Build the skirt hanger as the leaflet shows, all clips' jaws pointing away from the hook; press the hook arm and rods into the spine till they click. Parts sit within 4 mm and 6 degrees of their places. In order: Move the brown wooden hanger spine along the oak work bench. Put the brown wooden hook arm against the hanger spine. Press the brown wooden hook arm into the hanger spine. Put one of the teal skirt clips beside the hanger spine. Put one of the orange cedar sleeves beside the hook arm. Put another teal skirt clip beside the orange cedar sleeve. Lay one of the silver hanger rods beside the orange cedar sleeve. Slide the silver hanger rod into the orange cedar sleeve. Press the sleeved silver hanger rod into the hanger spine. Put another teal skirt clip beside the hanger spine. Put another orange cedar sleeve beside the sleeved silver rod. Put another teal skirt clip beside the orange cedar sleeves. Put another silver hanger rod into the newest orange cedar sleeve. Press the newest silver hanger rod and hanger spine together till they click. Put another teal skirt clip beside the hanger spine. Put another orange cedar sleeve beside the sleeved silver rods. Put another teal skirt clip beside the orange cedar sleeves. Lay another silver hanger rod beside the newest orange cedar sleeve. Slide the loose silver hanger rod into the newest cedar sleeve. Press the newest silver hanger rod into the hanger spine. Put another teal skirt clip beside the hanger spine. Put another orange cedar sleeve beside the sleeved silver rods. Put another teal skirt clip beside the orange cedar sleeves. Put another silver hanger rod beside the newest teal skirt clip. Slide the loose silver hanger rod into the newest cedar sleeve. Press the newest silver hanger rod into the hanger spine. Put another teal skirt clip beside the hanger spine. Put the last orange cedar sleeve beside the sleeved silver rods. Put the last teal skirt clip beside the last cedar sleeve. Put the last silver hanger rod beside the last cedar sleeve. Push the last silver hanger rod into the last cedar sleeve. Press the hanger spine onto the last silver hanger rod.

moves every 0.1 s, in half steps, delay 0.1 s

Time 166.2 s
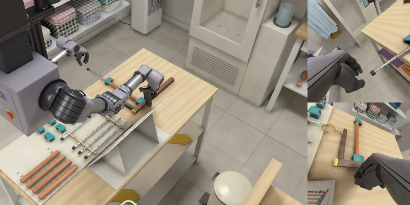C547 R510844570512594468466534588000t513542624i521552625m505551625r488541560l473538555e464777506 L407845654500600500437500422018t514470624i522437625m505436625r489460565l473462560e360791562

R500512500 L501514497i500501500m500502500
R500524500 L501528497t501496500i500504500m500505500
R500526500 L501534497m500505500
R498524501 L501530497502500499500i500505500m500505500
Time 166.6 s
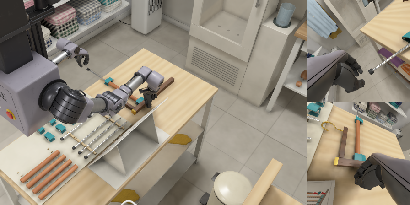C547 R510847569512594468466535588000t513542624i521552625m505551625r488541560l473538555e465776506 L408849654500600500437500422014t515468624i522439625m505439625r489460565l473462560e361791562

R498524501 L506524493t500497500i500505500m500505500
R496524502 L514516487t500497501i500505500m500505500
R495516502 L525506478i500505500m500505500
R494506507 L536500469t500496500i500505500m500505500
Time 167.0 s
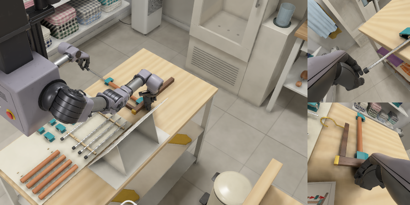C547 R510853570512594467466535588000t513542624i521552625m505551625r488541560l473538555e466774507 L410854652500600500437500422004t515465624i521445625m505445625r489460565l473462560e363792561

R493502505 L546498460t500494500
R493500505 L556498453t500494500
L560500452t500495500
L556500453t501491497i500506498m500504498l500500499
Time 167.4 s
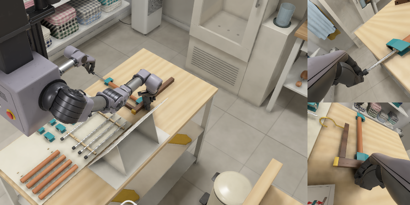C547 R509853571512594468466534588000t513542624i521552625m505550625r488541560l473538555e465774508 L421853643500600500437500422000t515460625i521448626m505449626r489460565l473462560e368794554

R498500501 L540498467t502484493i499509496m500508496r500499498l500500498
L526500480t501491496i499506497m500505497r500500497l500500497
L516500486t500498499i500503499m500501500r500500497
Rt500503499 L515500489t500497499r500500497l500500498
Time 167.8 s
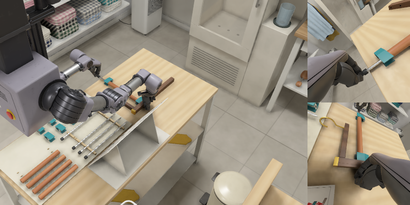C547 R508853571512594468466534588000t513542624i521552625m505550625r488541560l473538555e465774508 L429853636500600500437500422000t515458624i521449625m505452624r489460563l473462557e374795548

L508500494r500500497l500500498
Lt501496499m500501499r500499498l500499498
hold
hold
Rm500499500
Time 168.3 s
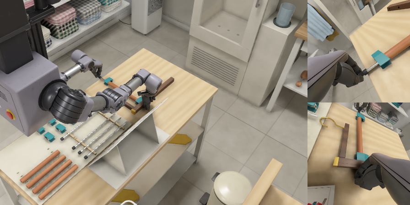C547 R508853571512594468466534588000t513542624i521552625m505551626r488541560l473538555e465774508 L431853635500600500437500422000t515459624i521448626m505451625r488459560l473461555e375795547

hold
hold
Rm500499499
hold
hold
Lt500497499
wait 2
L512500488
L523500479
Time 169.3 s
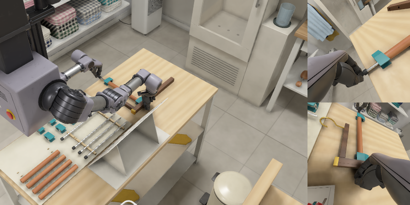C547 R508853571512594468466534588000t513542624i521552625m505551625r488541560l473538555e465774508 L431853635500600500437500422000t515459624i521449626m505451625r488459560l473461555e375795547

L522502480
L516500486t501496499
L513500490
L511500491
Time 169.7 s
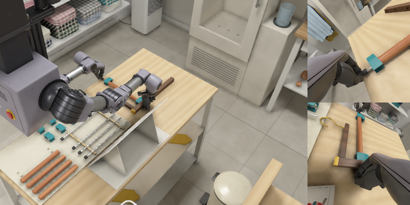C547 R508853571512594468466534588000t513542624i521552625m505551625r488541560l473538555e465774508 L435853631500600500437500422000t515459624i521449626m505451625r488459560l473461555e378795544

L508500492
L505500496
hold
hold
